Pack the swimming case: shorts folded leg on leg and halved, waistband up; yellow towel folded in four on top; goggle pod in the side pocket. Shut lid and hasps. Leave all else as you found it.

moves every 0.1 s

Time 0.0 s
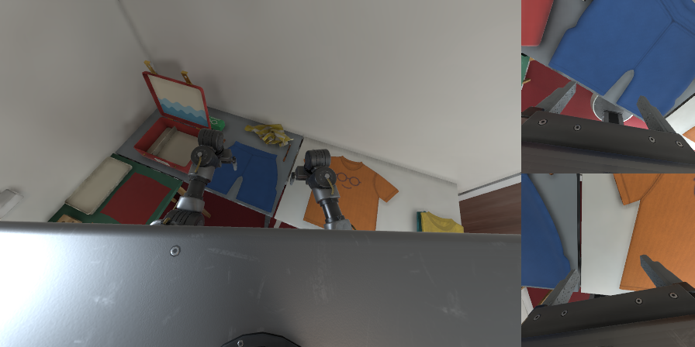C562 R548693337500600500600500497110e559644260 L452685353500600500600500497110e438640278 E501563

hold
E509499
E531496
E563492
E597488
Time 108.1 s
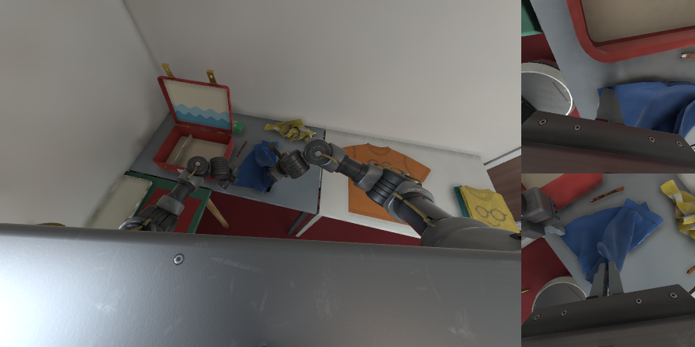C561 R509669351473587542563483576005e588616303 L463703352512597520557476578000e417638283 E503561

L499494500501502500540
L499485500503503500500e496500499
L500479501504506500500
L501479502505508501500
L503480504506511503500
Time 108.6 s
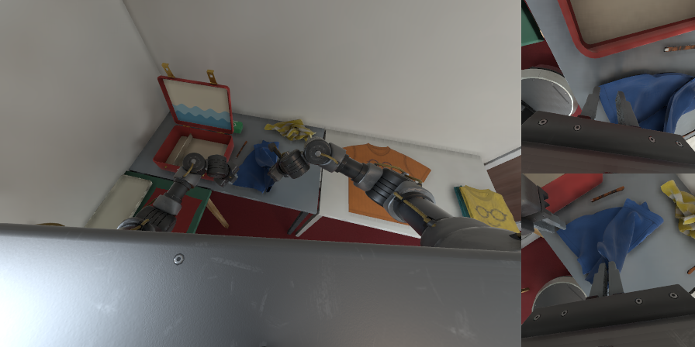C561 R509669351473587542563483576005e589616303 L463695352514596525564472571036e415638282 E503561

L504482505507514504500
L507483508507517505500
L508485509507518505500
L511487512507517505500
L512489513507516505500
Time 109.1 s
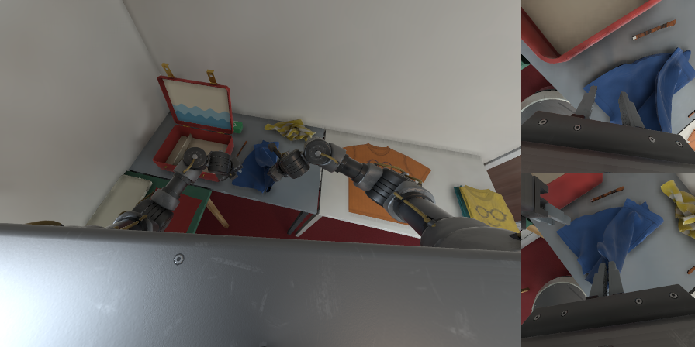C561 R509669351473587542563483576005e589616303 L467688357514594532584471547040e413635287 E503561

L514492514507515505500
L513494514507514504500
L512497513506512503500
L510498511505509502500
L506499506502505501500
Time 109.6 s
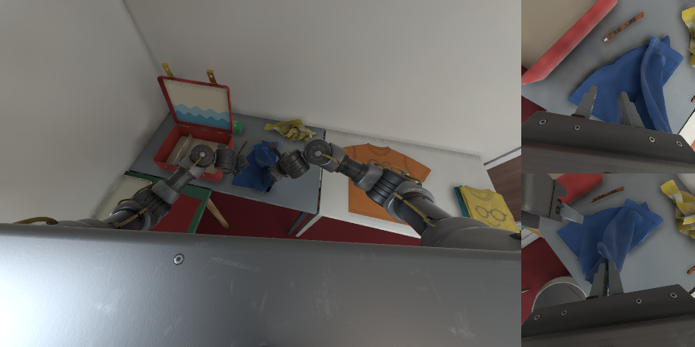C561 R509669351473587542563483576005e589616303 L473686363515591539593473526040e411631293 E503561

L502499502501502501500
hold
L500500500
hold
hold
R500500499
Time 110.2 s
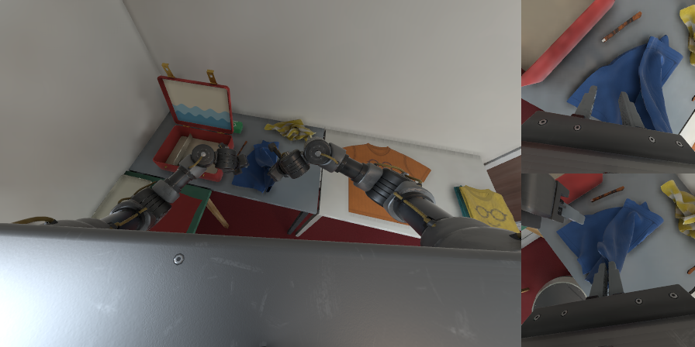C561 R509669351473587542563483576005e589616303 L473686363515591539593474525040e411631294 E503561

R500500497 B502500500
R500500495 B504500500
R500500494 B506500500
R500500493 B508500500
R499500490 B510500500
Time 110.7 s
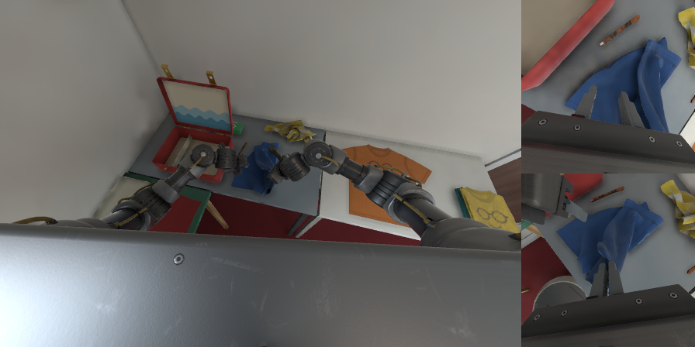C561 R509669348473587542563483576005e589617301 L473686363515591539593474525040e411631293 E503561

R499500488 B512500500
R499500486 B513500500
R499500485 B514500500
R499500484 B515500500
R499500483 B516500500
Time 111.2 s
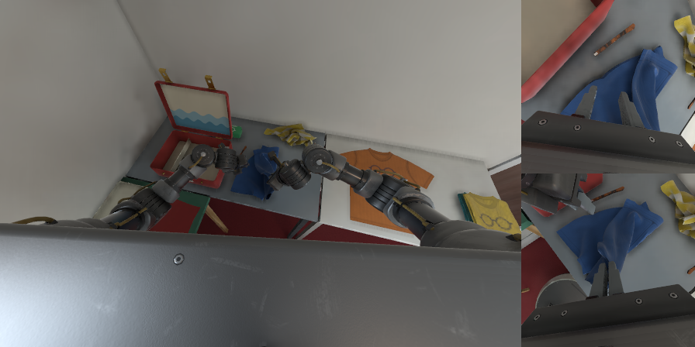C561 R509669341473587542563483576005e589619299 L473686363515591539593474525040e411631293 E503561

R499500482 B517500500
R499500482 B517500500
R499500482 B516500500
R499500483 B516500500
R499500484 B515500500
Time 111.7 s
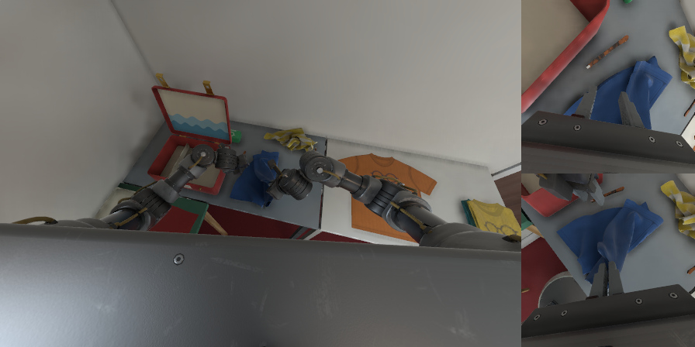C561 R508669332473586542563483576005e588622296 L473686363515591539593474525040e411631293 E503561

R499500485 B514500500
R500500486 B513500500
R500500488 B511500500
R499500489 B510500500
R499500491 B508500500
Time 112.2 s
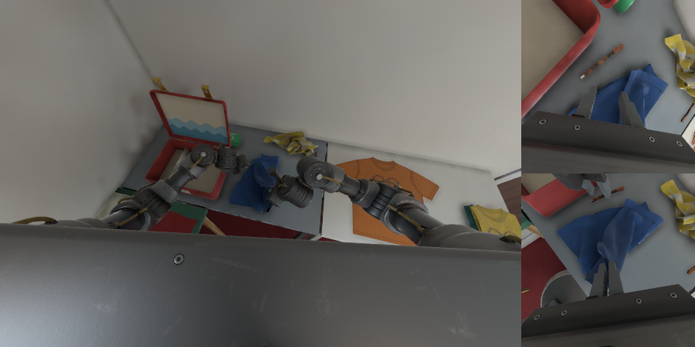C561 R508669326473587542563483576005e587623295 L473686363515591539593474525040e411631293 E503561

R499500494 B506500500
R500500496 B503500500
hold
hold
hold
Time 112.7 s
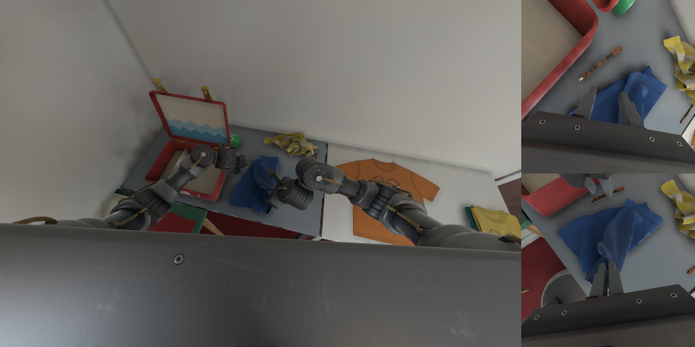C561 R508669325473587542563483576005e586624296 L473686363515591539593474525040e411631294 E503561

hold
hold
L501500504501504502500
L502500508502508505500
L504501513502511508500
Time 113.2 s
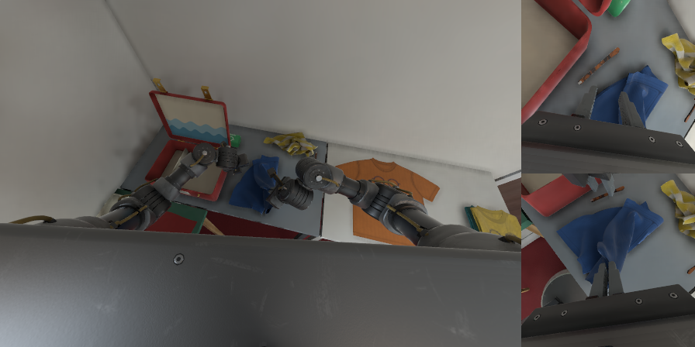C561 R508669325473587542563483576005e586624296 L474686365514591540596477518040e411630296 E503561

L506503516503514509500
L508504520503516510500
L508506522503516510500
L511508523502514509500
L511511523501511507500
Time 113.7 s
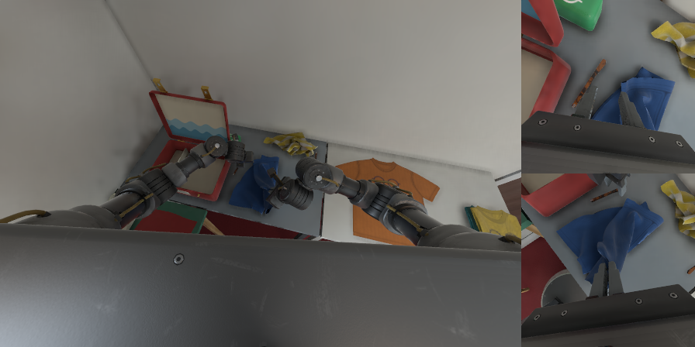C561 R508669325473587542563483576005e586624295 L478689375509591540600493493040e417623307 E503561

L512512521500508504500
L510512518500506503500
L507508511
hold
hold
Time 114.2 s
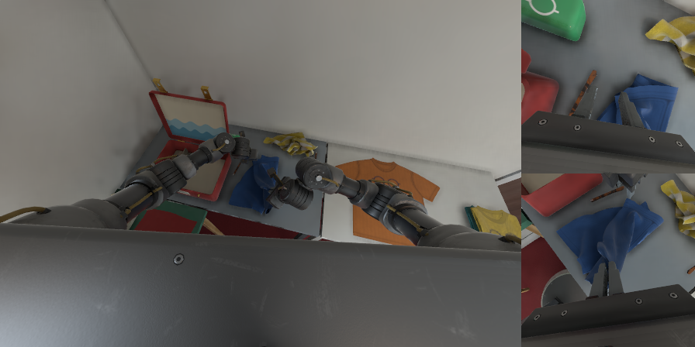C561 R508669325473587542563483576005e586624295 L481693382509591540599497486040e424619312 E503561

hold
hold
L498499499500499497496
L496498498500497494500
L494498496501495492500
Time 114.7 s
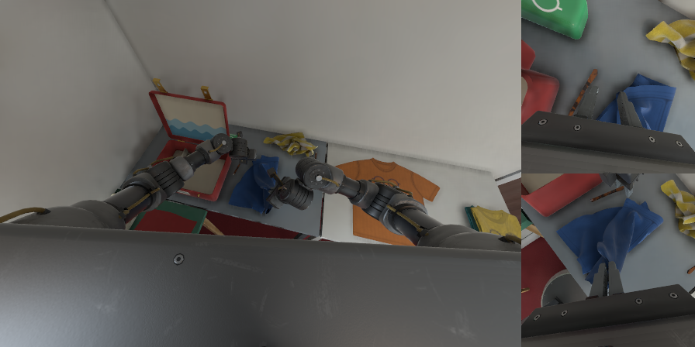C561 R508669325473587542563483576005e586624295 L480693381512591540599492489036e422620311 E503561

L494497496501494491500
L494498495501494490500e482506490
L494497496501493489500
L494498495501493488500
L495498496501492487500
